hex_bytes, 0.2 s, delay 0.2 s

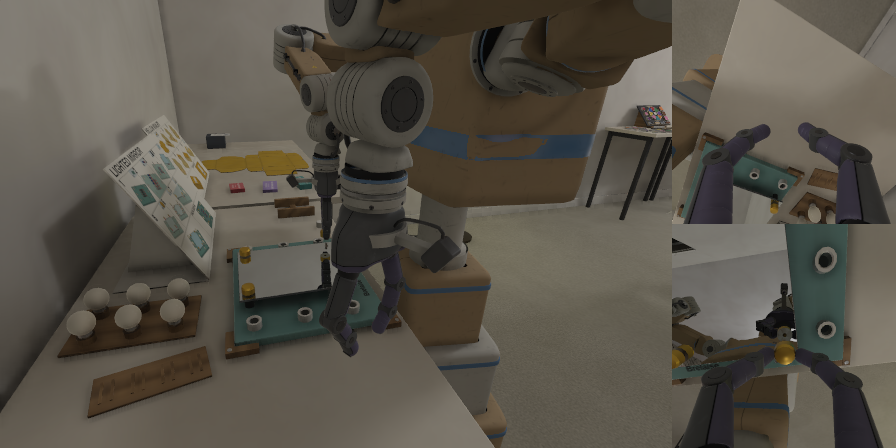R -21 338 754, 0 100 0, -10 0 100, 21, tips 0 -18 146, 0 19 146. L 35 255 302, 0 100 0, -70 0 -71, 30, tips 0 24 146, 0 -23 147. Base. Camera 425, 0 39 92, 100 -1 0

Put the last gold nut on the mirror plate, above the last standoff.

7FF7FF821800800800F4F800800800800800800800800800800800800C37800800800800800800800800800
